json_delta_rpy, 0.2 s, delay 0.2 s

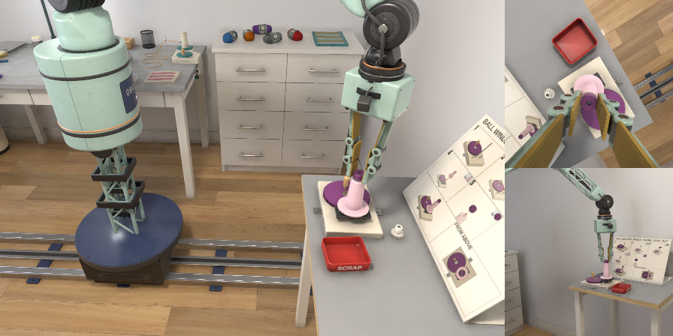R 870 -483 955, 0 0 -100, -77 64 0, 29. Camera 646 -1202 1457, -4 82 -58, 100 5 0

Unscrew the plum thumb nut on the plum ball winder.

{"arm": {"rotation": {"roll": 0.0, "pitch": 0.0, "yaw": 1.4}, "grip": 0.00}}
